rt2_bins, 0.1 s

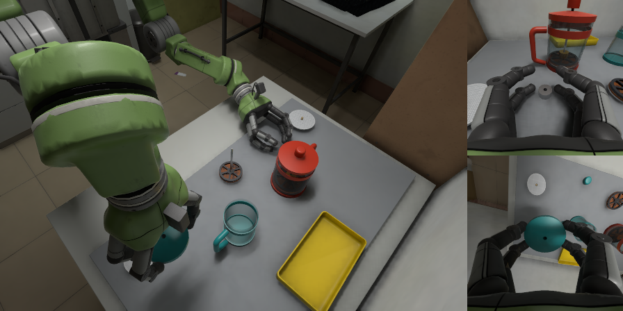R 671 -231 215, 0 0 -100, -26 97 0, 55, tips 18 -35 146, 18 35 146, -18 35 146, -18 -36 146. L 607 157 47, 95 -18 -24, -18 -98 0, 32, tips 18 24 146, 18 -24 147, -18 -25 147, -18 24 146. Base. Camera 825 -265 600, -39 44 -81, 71 70 4

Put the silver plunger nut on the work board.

0 128 128 128 128 128 128 175 128 128 128 128 128 128 128 128 128 128 128 128 128 128 134 128 128 128 174 128 133 128 128 123 128 128 124 128 128 132 128 128 128 128
